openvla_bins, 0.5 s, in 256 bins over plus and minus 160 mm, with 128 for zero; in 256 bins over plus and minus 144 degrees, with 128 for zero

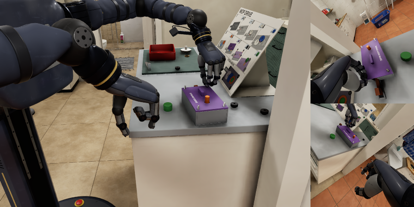R -34 49 528, 4 89 45, 90 -23 36, 27, tips 15 17 124, 15 75 125, 6 43 74, -10 41 66, -21 39 59. L 183 -77 878, 4 89 45, -40 -40 83, 15, tips 14 -31 124, 24 -60 125, 6 -62 125, -10 -40 62, -21 -39 56. Base. Camera 1286, -4 -89 -45

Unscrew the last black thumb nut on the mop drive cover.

128 128 128 128 128 128 71 128 128 128 128 128 128 128 128 128 128 128 128 128 128 128 127 128 127 126 96 112 0 129 127 127 128 128 128 128 128 128 127 127 125 127 128 125 128 128 128
